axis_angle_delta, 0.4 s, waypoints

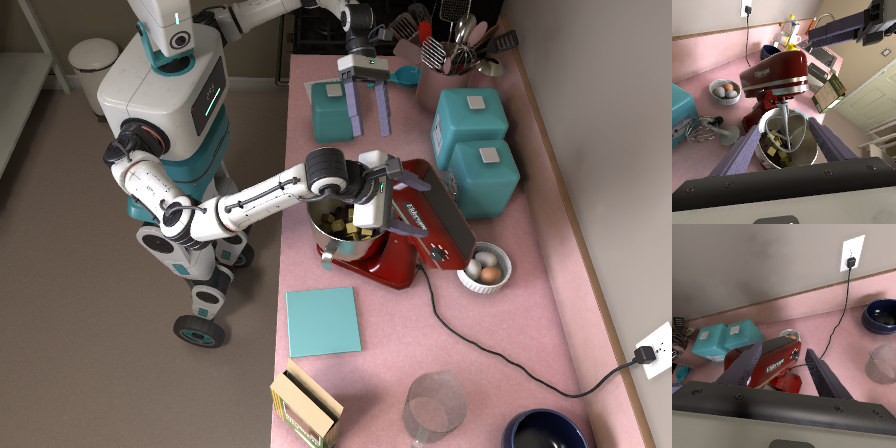R 692 -291 396, 64 37 -67, 12 -91 -39, 80. L 560 -42 331, 33 -74 -59, -58 -65 49, 90. Base. Camera 634 -901 1186, -10 56 -82, 98 22 3

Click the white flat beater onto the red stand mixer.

done
